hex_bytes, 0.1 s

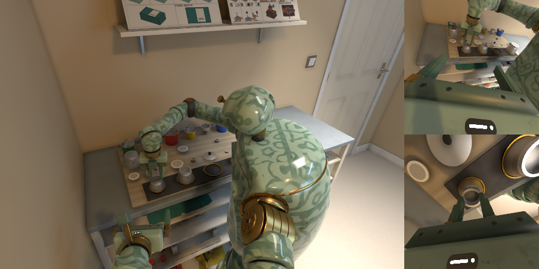R -199 690 749, 1 100 0, 100 -1 7, 34. L -158 547 430, -7 32 95, 100 -2 8, 110. Base. Camera 1637, 0 53 85, 100 0 0

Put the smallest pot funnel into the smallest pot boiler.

800800814800800800B11800800800800800800000800800800
